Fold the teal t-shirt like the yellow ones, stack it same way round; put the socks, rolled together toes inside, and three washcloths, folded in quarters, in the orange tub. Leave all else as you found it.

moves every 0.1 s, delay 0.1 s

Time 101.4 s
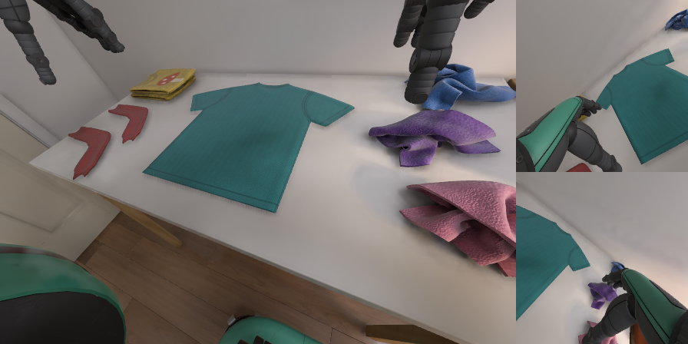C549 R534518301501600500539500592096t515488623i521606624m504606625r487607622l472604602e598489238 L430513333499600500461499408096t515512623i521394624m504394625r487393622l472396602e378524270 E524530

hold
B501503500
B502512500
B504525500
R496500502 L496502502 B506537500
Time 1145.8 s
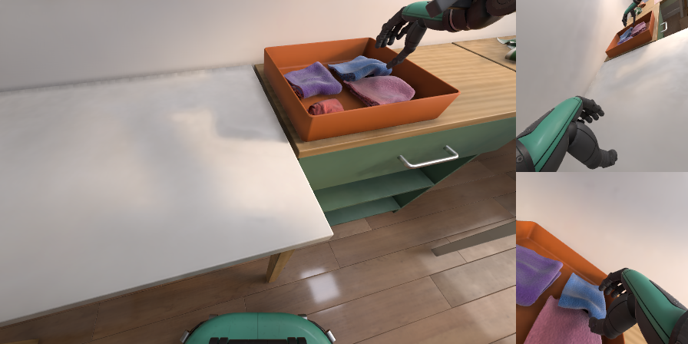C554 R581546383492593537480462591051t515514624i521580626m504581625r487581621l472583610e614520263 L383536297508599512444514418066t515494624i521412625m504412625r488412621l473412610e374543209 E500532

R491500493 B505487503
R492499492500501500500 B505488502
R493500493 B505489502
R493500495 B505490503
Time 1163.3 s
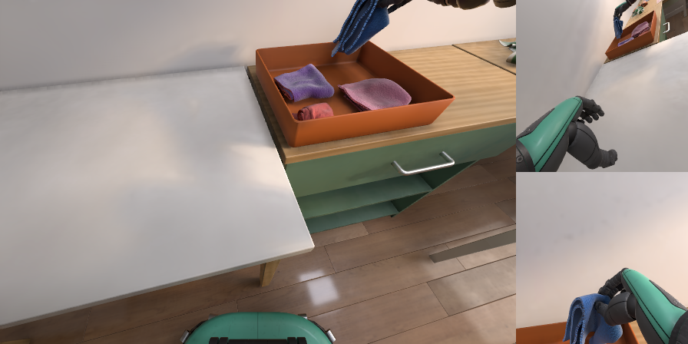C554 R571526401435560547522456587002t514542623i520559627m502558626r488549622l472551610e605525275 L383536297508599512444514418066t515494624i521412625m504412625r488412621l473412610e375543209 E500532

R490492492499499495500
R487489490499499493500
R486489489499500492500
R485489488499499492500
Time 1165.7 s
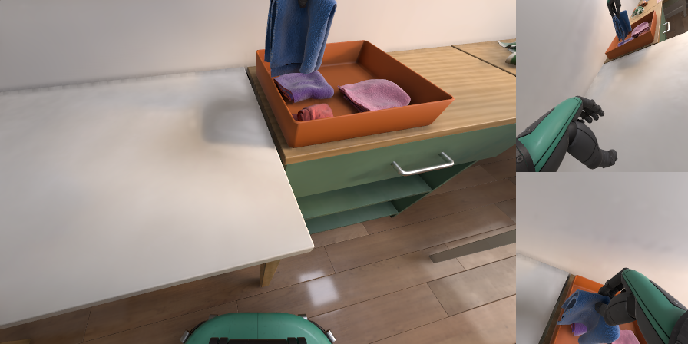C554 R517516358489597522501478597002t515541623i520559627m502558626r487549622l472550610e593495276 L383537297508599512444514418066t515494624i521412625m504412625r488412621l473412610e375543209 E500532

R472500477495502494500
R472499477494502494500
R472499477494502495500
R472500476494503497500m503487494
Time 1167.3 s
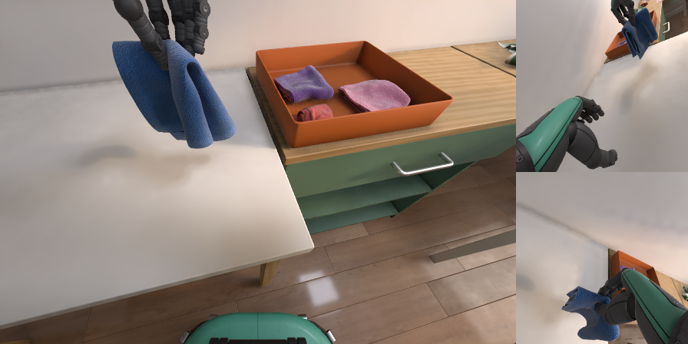C553 R471522315498599490514510598003t515540623i520558627m504558626r487548622l472550610e553483280 L383537297508599512444514418066t515494624i521412625m504412625r488412621l473412610e375544209 E500532

R491508492495502500500
R494509495495502501500e495502500
R498509498495502501500
R500512502493501501500
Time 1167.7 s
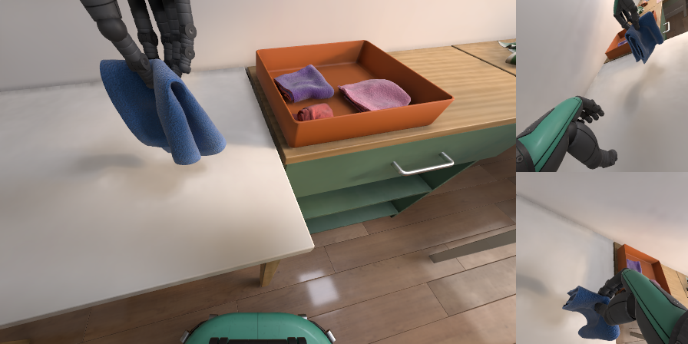C554 R468525311497599484517517597003t515540623i520558627m504558626r487548622l472550610e549484281 L383537297508599512444514418066t515494624i521412625m504412625r488412621l473412610e375543209 E500532

R501515504492500502500
R501518505492500502500
R502517506493500501500
R501511504495500501500
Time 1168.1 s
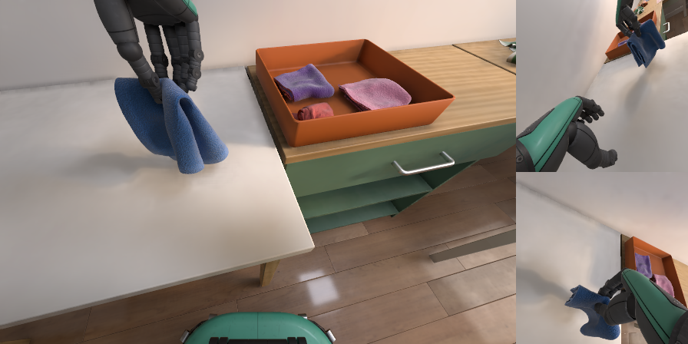C554 R468532312495596472517529594003t515540624i520558627m504558626r487548622l472550610e549488283 L383536296508599512444514418066t515494624i521412625m504412625r488412621l473412610e375543209 E500532

hold
R500499499500500500500
hold
hold
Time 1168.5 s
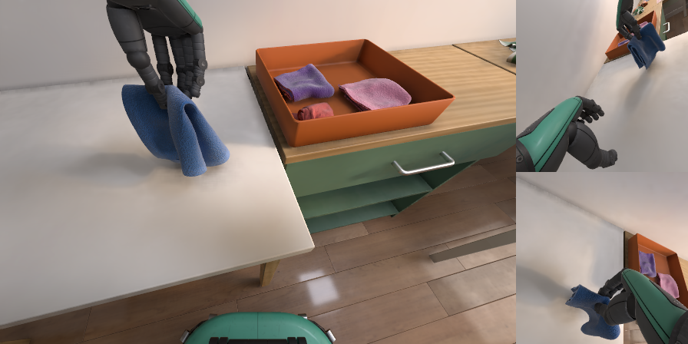C554 R468534313494595469517531593003t515540624i520558627m504558626r487548622l472550610e550490285 L383536296508599512444514418066t515494624i521412625m504412625r488412621l473412610e375543209 E500532

R501502503499500500500
R501505505498500500500
R501507507498500500500
R502508508497500501500
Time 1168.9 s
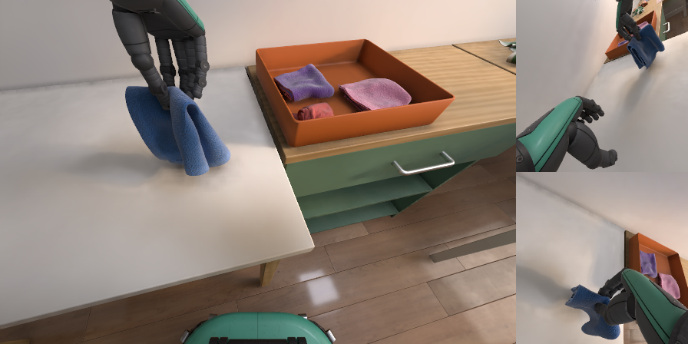C554 R468536314494594468517533593003t515540624i520558627m504558626r487548622l472550610e549491285 L383536296508599512444514418066t515494624i521412625m504412625r488412621l473412610e375543209 E500532

R502508509497500501500
R502508510497501501500
R502508510497501500500
R502508511497500500500
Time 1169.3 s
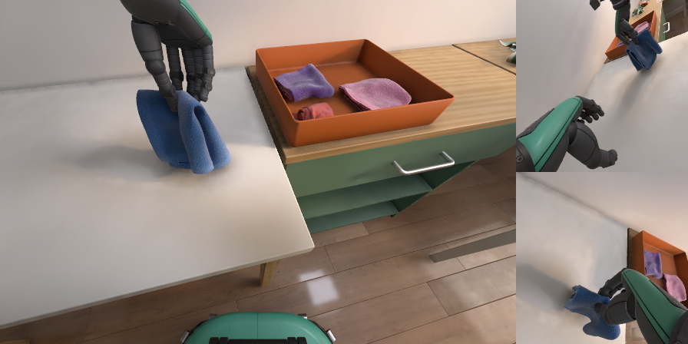C554 R469539318493593464517537592003t515540624i520558627m504558626r487548622l472550610e549494287 L383536296508599512444514418066t515494624i521412625m504412625r488412621l473412610e375543209 E500532

R502508511
R503508511499500500500
R503506512499500500500e499501500
R502506512499500501500e498502501
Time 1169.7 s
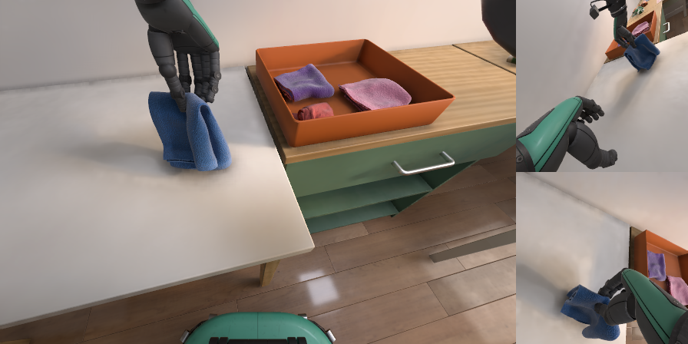C554 R470543323493592461517540590003t515540624i520558627m504558626r487548622l472550610e549497288 L383536297508599512444514418066t515494624i521412625m504412625r488412621l473412610e375543209 E500532

R502505510499500501500
R502506510
R502503509499500500500
R502502507
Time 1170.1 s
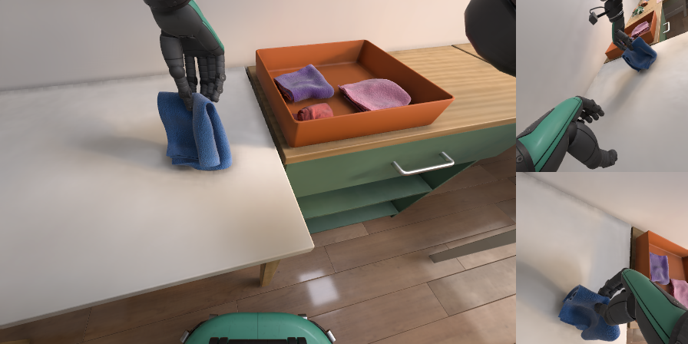C554 R470545328493591460516541590003t515540624i520557627m504558626r487548622l472550610e548499289 L383536297508599512444514418066t515494624i521412625m504412625r488412621l473412610e375543209 E500532

R501501504
hold
hold
hold
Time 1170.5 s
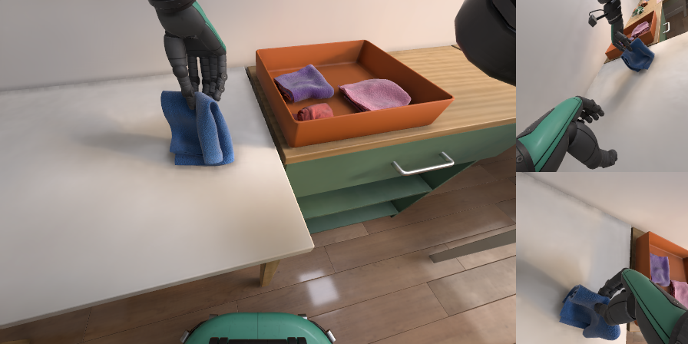C554 R471546330493591459516542589003t515540624i520557627m504558626r487548622l472550610e547500289 L383536297508599512444514418066t515494624i521412625m504412625r488412621l473412610e375543209 E500532

hold
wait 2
R501501503
R502503506
R502505508
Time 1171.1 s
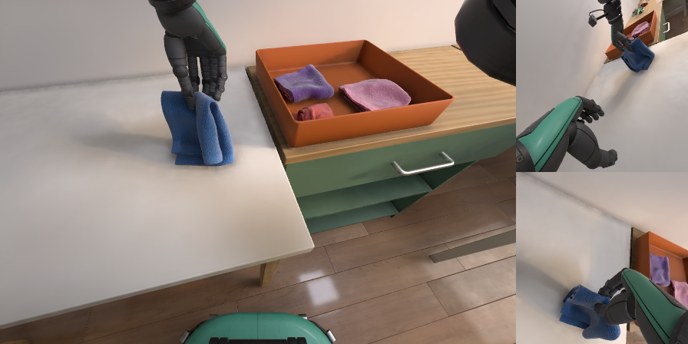C554 R471546330493591459516541590003t515540624i520557627m504558626r487548622l472550610e547500289 L383536297508599512444514418066t515494624i521412625m504412625r488412621l473412610e375543209 E500532

R502506510
R502507511
R502507512499500500500
R502507513
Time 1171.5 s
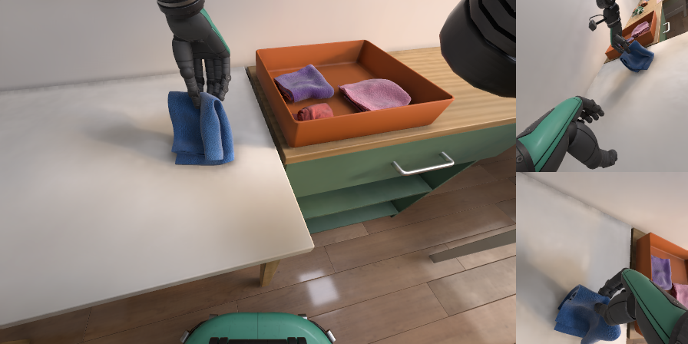C554 R472549334493591459516542589003t515540624i520557627m504558626r487548622l472550610e546502290 L383536297508599512444514418066t515494624i521412625m504412625r488412621l473412610e375543209 E500532

R502507514e496513502
R503507514
R503508514
R503508514
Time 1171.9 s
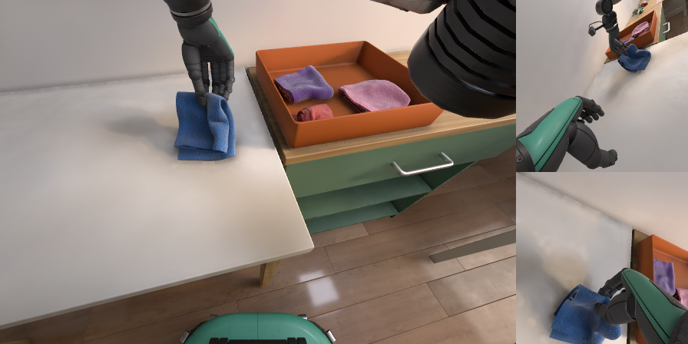C553 R473553340493590458516543589003t515540624i520557627m504558626r487548622l472550610e544507291 L383537297508599512444514418066t515494624i521412625m504412625r488412621l473412610e375544209 E500532

R503507514
R503506514
R503506513
R503505512
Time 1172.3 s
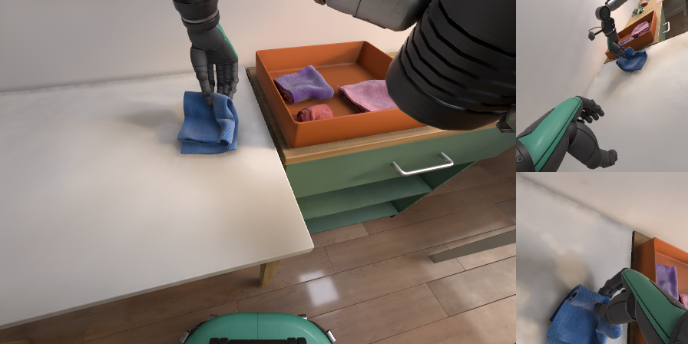C553 R474556347493590458516543589003t515540624i520557627m504558626r487548622l472550610e540510291 L383537297508599512444514418066t515494624i521412625m504412625r488412621l473412610e375544209 E500532

R502505510
R502504509
R501504508
hold
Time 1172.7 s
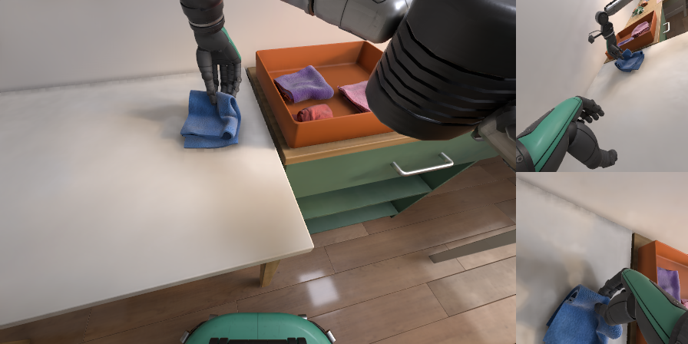C553 R475558351493590458517543589003t515540624i520557627m504558626r487548622l472550610e537512291 L383537297508599512444514418066t515494624i521412625m504412625r488412621l473412610e375544209 E500532

hold
hold
R501499500
hold
hold
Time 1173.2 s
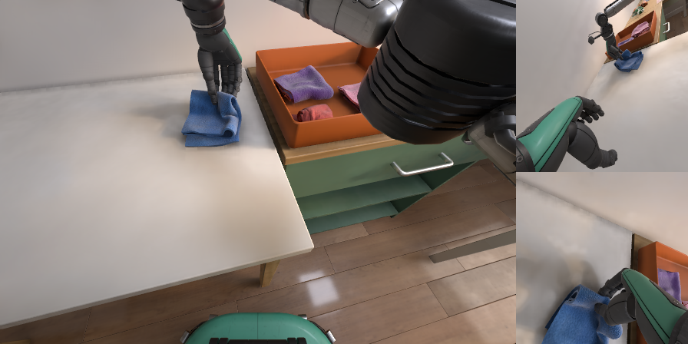C553 R475559353493591458517542589003t515540624i520557627m504558626r487548622l472550610e535512290 L383537297508599512444514418066t515494624i521412625m504412625r488412621l473412610e375544209 E500532

Rr500502500l500501500
Rr501507500l499506500
Rl499508501
Rr501507500l498509501
Rr501507499l498511501
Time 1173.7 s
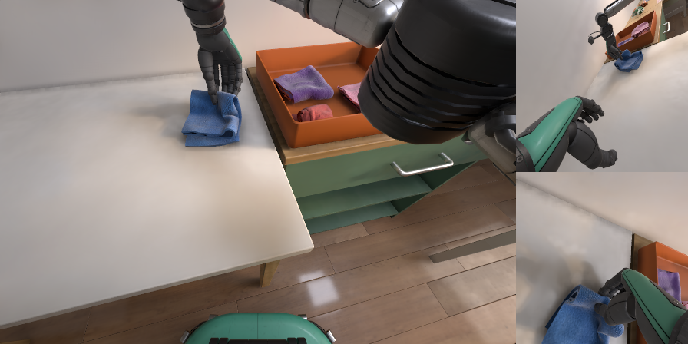C553 R475559353493591458517542589003t515540624i520557627m504558626r488554622l471556610e535512290 L383537297508599512444514418066t515494624i521412625m504412625r488412621l473412610e375544209 E500532

Rr500507499l499511501
Rr500507499l500511500
Rr499509500l501511500
Rr499510501l501511499
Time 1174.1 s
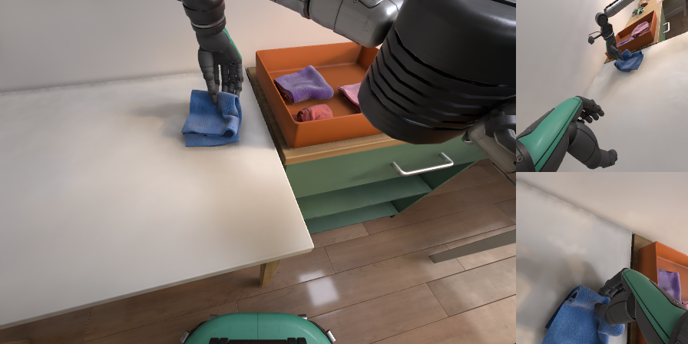C553 R475559353493591458517542589003t515540624i520557627m504558626r489562621l470568611e535512290 L383537297508599512444514418066t515494624i521412625m504412625r488412621l473412610e375544209 E500532

Rr499511501l502511499
Rr500511501l502508498
Rr500510500
hold
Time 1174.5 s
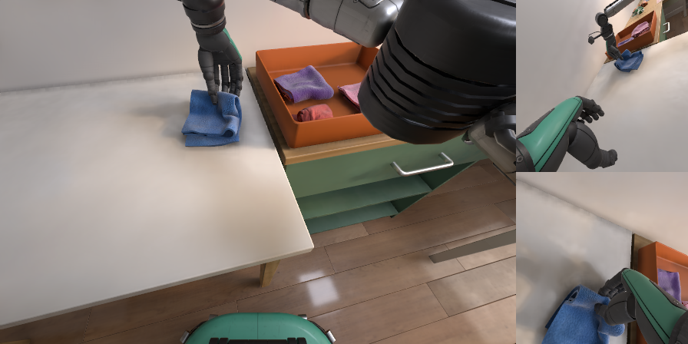C553 R475559353493591458517542589003t515539624i520557627m504558626r488576622l472582609e535512290 L383537297508599512444514418066t515494624i521412625m504412625r488412621l473412610e375544209 E500532

R500499500
R499494499502499500500
R498489498505497500500
R498486499506496500500
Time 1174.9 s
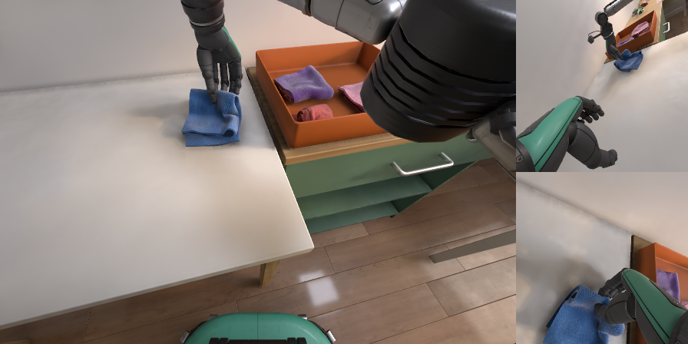C553 R475558353493591459516541590003t515539624i520557627m504558626r488581622l473583609e536512290 L383537297508599512444514418066t515494624i521412625m504412625r488412621l473412610e375543209 E500532

R497485499506495499500
R496483498507494499500
R495482498508494500500
R495483498509493500500e510486498
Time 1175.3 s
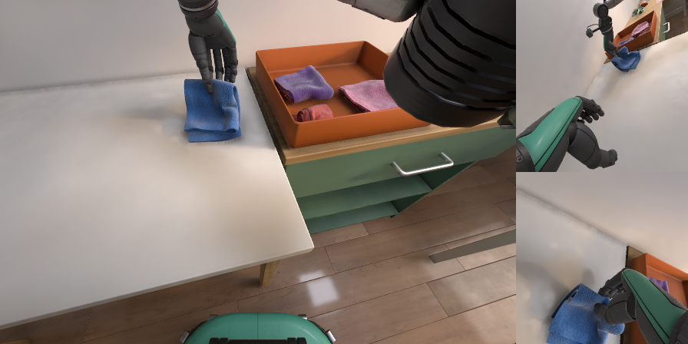C553 R474551352497595470508530595003t515539624i520557627m504558626r488581622l473583609e539508290 L383537297508599512444514418066t515494624i521412625m504412625r488412621l473412610e375544209 E500532

R494483498510492500500
R492483500511491501500
R490482501512490502500
R489482503512489502500
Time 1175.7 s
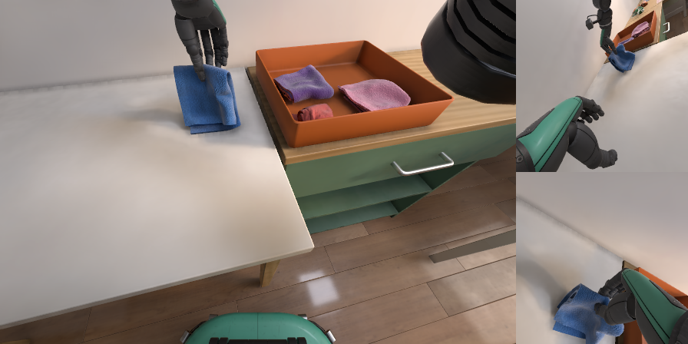C554 R470544353499599485496515599003t515540624i520558627m504558626r488581622l473583609e543502290 L383537297508599512444514418066t515494624i521412625m504412625r488412621l473412610e375543209 E500532

R488483504512488502500
R487484506513488502500
R487486506513489502500
R487489505513489502500
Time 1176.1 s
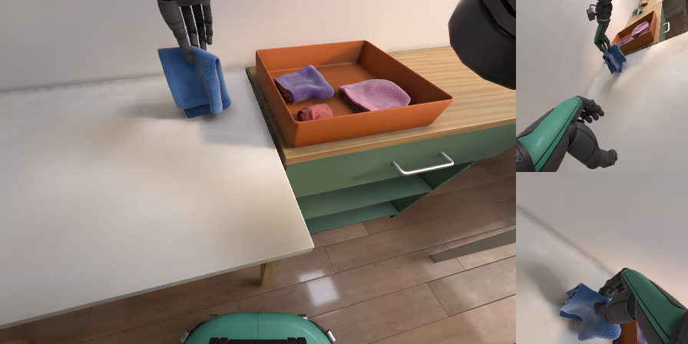C554 R465537356497600503479496598003t516540624i520558627m504558626r488581622l473583609e546500289 L383537297508599512444514418066t515494624i521412625m504412625r488412621l473412610e375543209 E500532

R487492505512489502500
R489494506512489504500
R489496505512490506500e513500501
R490498504511491506500
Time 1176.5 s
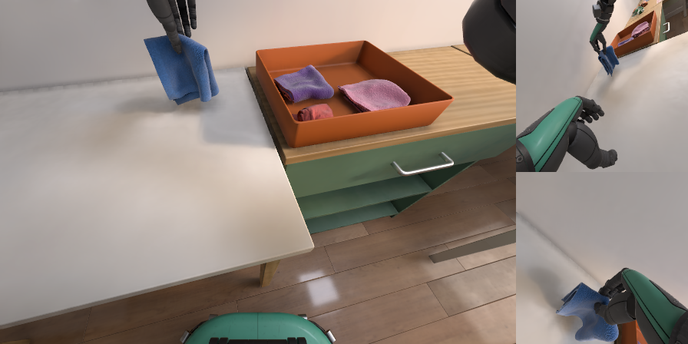C554 R459533359490597521464477590002t516541624i520558627m504558626r488581622l473583609e549500289 L383537297508599512444514418066t515494624i521412625m504412625r488412621l473412610e375543209 E500532

R490497504511491506500
R491499504510491505500
R492499504510492505500
R492499503509492505500
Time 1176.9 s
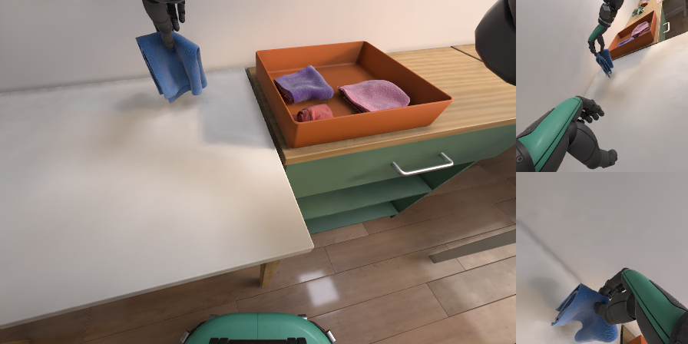C553 R454532361479592534455461580002t516541623i520559627m504558626r488581622l473583609e554501290 L383537297508599512444514418066t515494624i521412625m504412625r488412621l473412610e375544209 E500532

R493499503508493505500
R493499502507494504500
R494500502506495503500
R497500502504497502500
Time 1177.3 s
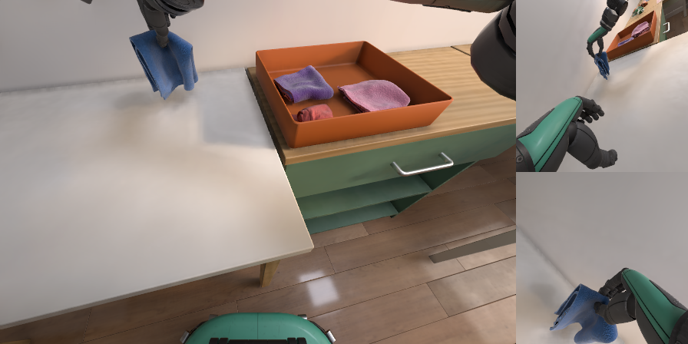C553 R451532362470586541450449570002t517541623i520559627m504558626r488581622l473583609e556504291 L383537297508599512444514418066t515494624i521412625m504412625r488412621l473412610e375544209 E500532

hold
hold
hold
hold
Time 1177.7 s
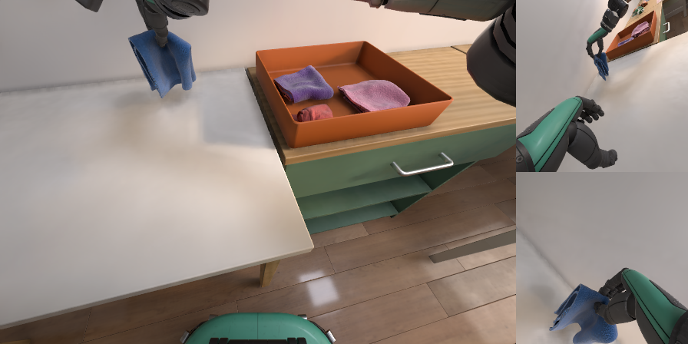C553 R450532363468585543450447568002t517541623i520559627m504558626r488581622l473583609e557506292 L383537297508599512444514418066t515494624i521412625m504412625r488412621l473412610e375544209 E500532

hold
hold
hold
hold
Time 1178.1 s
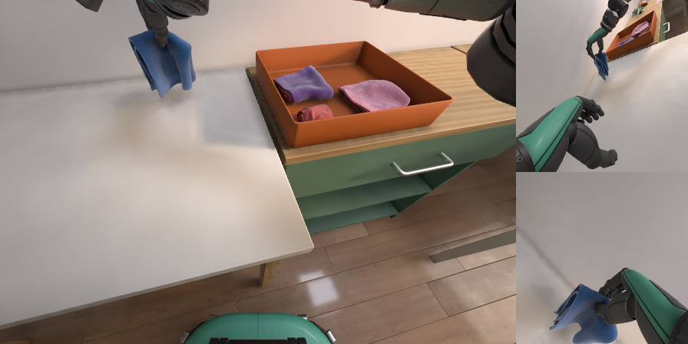C553 R450532363468585543450447568002t517541623i520559627m504558626r488581622l473583609e557506292 L383537297508599512444514418066t515494624i521412625m504412625r488412621l473412610e375544209 E500532

R501502498502500501500
R502506496503500502500
R503509494503500502500
R503509493504499503500
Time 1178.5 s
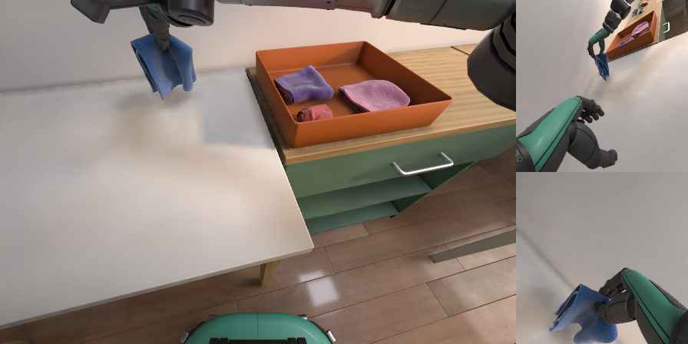C553 R451534362467583545451444567002t517541623i520559627m504558626r488581622l473583609e558507292 L383537297508599512444514418066t515494624i521412625m504412625r488412621l473412610e375544209 E500532

R504509493504499503500e512507501
R504509491504500503500
R504508490503500502500
R503508488502500501500
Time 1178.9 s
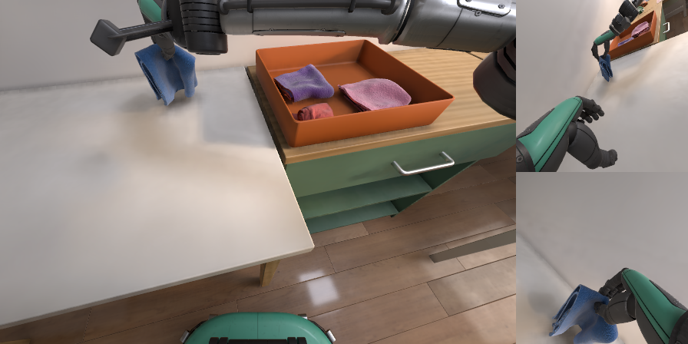C554 R452537358463579549453438563002t517541623i520559627m504558626r488581622l473583609e563510292 L383536297508599512444514418066t515494624i521412625m504412625r488412621l473412610e375543209 E500532

R504508488502500501500
R504508487502500502500
R505508486502500502500
R504508486502500501500
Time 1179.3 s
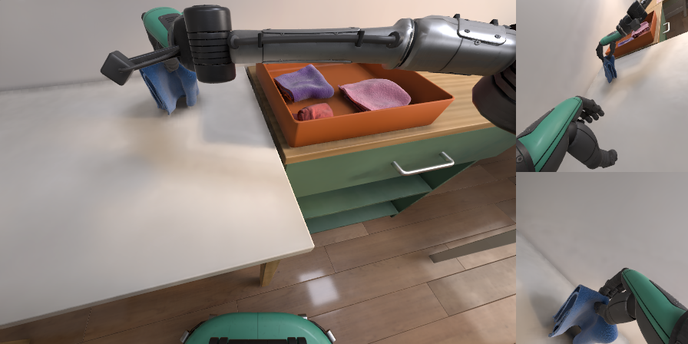C554 R454540353461576552455436562002t517541623i520559627m504558626r488581622l473583609e567514293 L383536297508599512444514418066t515494624i521412625m504412625r488412621l473412610e375543209 E500532

R504507486
R504508487
R503508487
R503507488e505501499
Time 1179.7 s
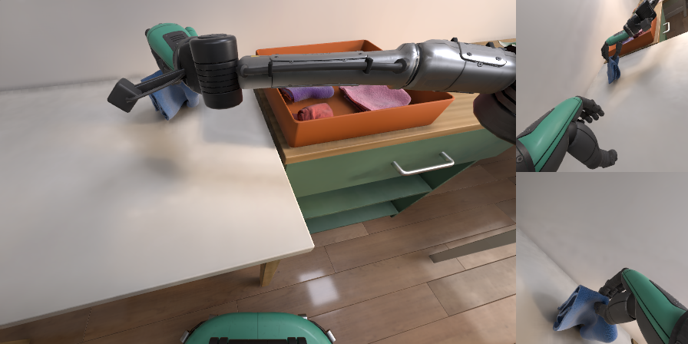C554 R456544347461575553455434561002t517541623i520559627m504558626r488581622l473583609e570517293 L383536297508599512444514418066t515494624i521412625m504412625r488412621l473412610e375543209 E500532

R504507488e505500499
R503506488
R502506489
R502504491
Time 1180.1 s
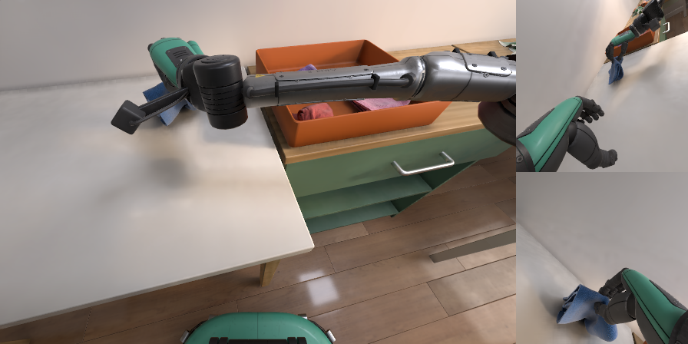C554 R457547342461575553455434561002t517541623i520559627m504558626r488581622l473583609e572518292 L383536297508599512444514418066t515494624i521412625m504412625r488412621l473412610e375543209 E500532

R503504492
R502503493
R501502496
hold
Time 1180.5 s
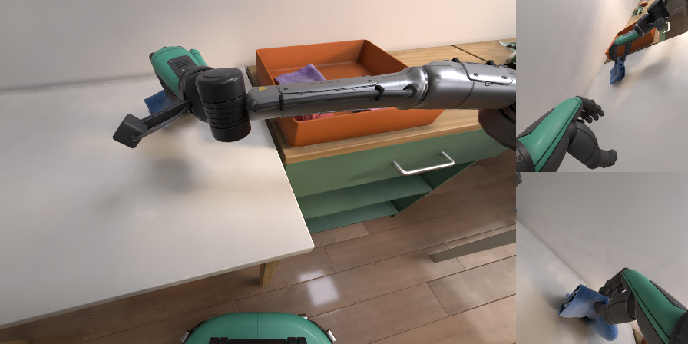C554 R458548339461575553455434561002t517541623i520559627m504558626r488581622l473583609e573520292 L383536297508599512444514418066t515494624i521412625m504412625r488412621l473412610e375543209 E500532

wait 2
R500500499
R501502497
R501504494
R502506492
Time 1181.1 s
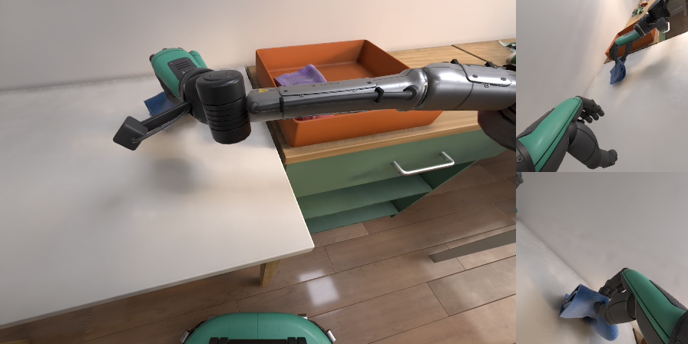C554 R458549338461576553455434561002t517541623i520559627m504558626r488581622l473583609e573520292 L383536297508599512444514418066t515494624i521412625m504412625r488412621l473412610e375543209 E500532

R502507491
R503508490
R503508489e503502499
R503509489
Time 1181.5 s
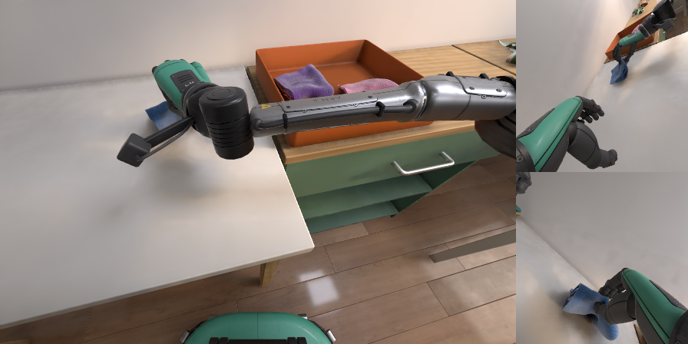C554 R459552334461575553455434561002t517541623i520559627m504558626r488581622l473583609e574523292 L383536297508599512444514418066t515494624i521412625m504412625r488412621l473412610e375543209 E500532

R503509488
R504510488
R504508489
R504508489
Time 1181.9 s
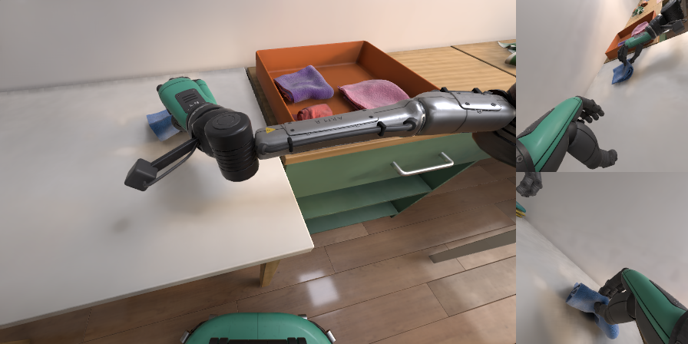C553 R460556330461575553455434561002t517541623i520559627m504558626r488581622l473583609e576525292 L383537297508599512444514418066t515494624i521412625m504412625r488412621l473412610e375544209 E500532

R503507490
R503506492
R503505494
R502503496
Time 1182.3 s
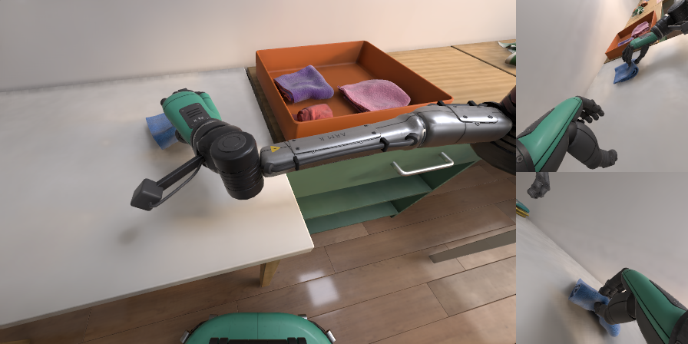C553 R462559326461575553455434561002t517541623i520559627m504558626r488581622l473583609e577527292 L383537297508599512444514418066t515494624i521412625m504412625r488412621l473412610e375543209 E500532

hold
hold
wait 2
R500500500500499499500t498490501i501502498m500504499r500481500l500483501
R500500500498499498500t498482501i502510497m500511498r500488500l500488501e499493500
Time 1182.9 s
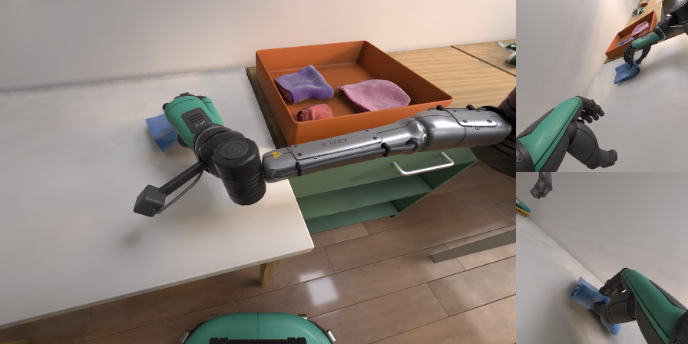C553 R462560325461576553455434561002t517541623i520559627m504558626r488581622l473583609e577528291 L383537297508599512444514418066t515494624i521412625m504412625r488412621l473412610e375543209 E500532

R500500501496500497500t497473500i502518497m500515497r500496500l500496500e497489501
R499500501494500496500t498470499i501523497m501520498r500510499l500510499
R499500500493500495500t500482499i500516500m500517500r500511500l500514499
R500498500492500494500t501494500i499507501m500510501r500510500
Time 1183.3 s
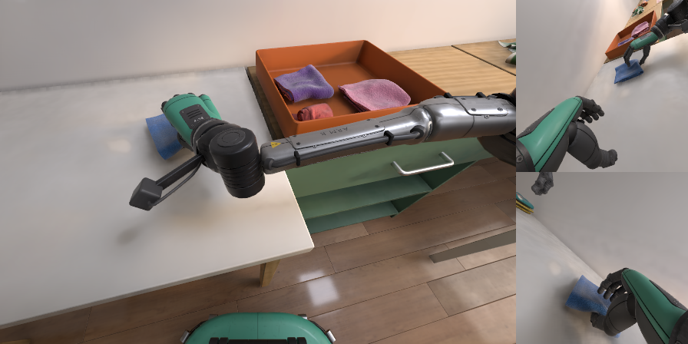C554 R462561325464580548452440564043t514517624i522576624m504573624r488573622l473575610e576524292 L383536297508599512444514418066t515494624i521412625m504412625r488412621l473412610e375543209 E500532

R500498499491500493500m500503502
R500497499491500493500t500501501m500500501l500501500
R500497500492501494500t500501501
R500497500492501495500
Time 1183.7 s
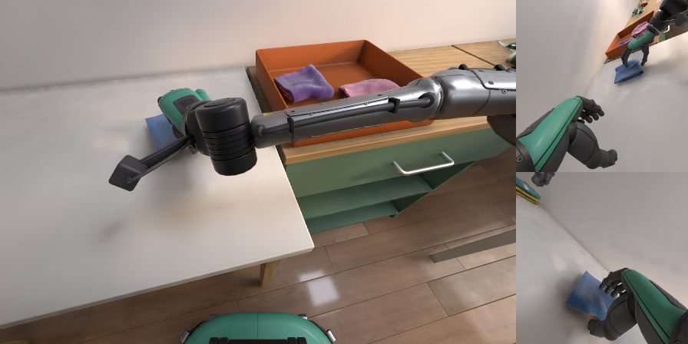C554 R462560324471587539447451570058t515510624i521583625m504583625r488582622l473585609e574518292 L383536297508599512444514418066t515494624i521412625m504412625r488412621l473412610e375543209 E500532

R500498500493500495500t500501500i500499500e495487499
R500497500494500496500
R500496500495500496500
R500497499495500496500
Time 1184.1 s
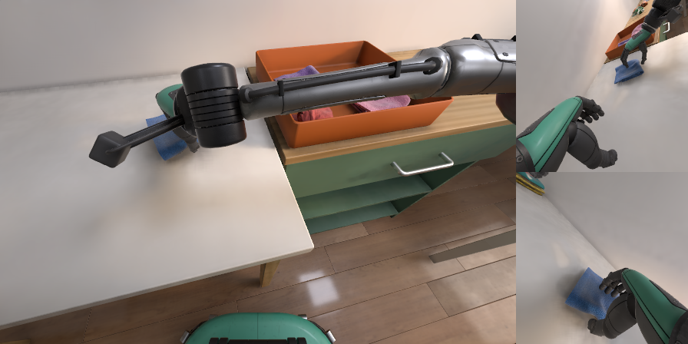C553 R463560324479594528444465575056t515511625i521582625m504582625r488583622l473585609e572514292 L383537297508599512444514418066t515494624i521412625m504412625r488412621l473412610e375544209 E500532

R500496499495500496500
R500495499496500497500
R501494499497500498500
R501493499498500498500
